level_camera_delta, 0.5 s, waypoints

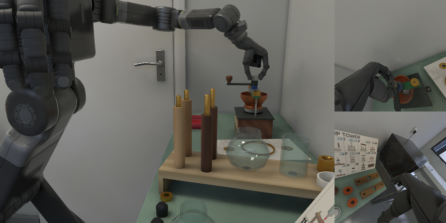R -111 29 278, 0 100 0, 36 0 -93, 96, tips 15 -12 123, 21 106 124, 4 106 125, -13 107 122, -28 104 102. L 304 152 1004, 0 100 0, -99 0 -12, 21, tips 16 -29 124, 24 -65 125, 6 -65 125, -10 -40 65, -21 -39 58. Base. Camera 377, -1 26 96, 100 3 0

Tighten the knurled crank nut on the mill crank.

R500500500500500500500 L500500502500567499482t500475491i498515495m499511496r500500495l501500496 B499500500
